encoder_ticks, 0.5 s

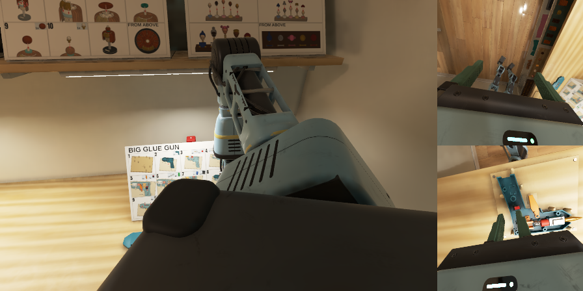R joints -32 132 -38 129 13 9 -12, 132 -433 88, -16 28 -95, 87 50 0, 25. L joints 109 44 -68 97 -81 115 -100, 456 252 430, 0 -1 -100, 41 -91 1, 110. Torso joints 497. Base. Head -70 34. Camera 71 -83 661, 28 -79 -55, -94 -34 0
1680,3553,1613,3517,2195,2145,1917,25,3293,2552,1272,3154,1127,3359,912,110,497,0,0,2048,1249,2429

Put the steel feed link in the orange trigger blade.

1830,3551,1377,3405,2008,2264,1699,25,3293,2551,1272,3153,1127,3359,912,110,497,0,0,2048,1249,2429
